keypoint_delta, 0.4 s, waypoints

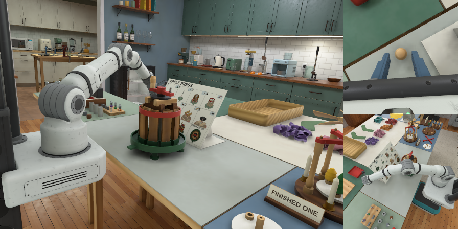R -23 369 1467, 48 86 14, 28 0 -96, 42. Base. Camera 428, 2 26 96, 100 -7 0

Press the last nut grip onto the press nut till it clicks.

R505518501507500475492500527 B500500500
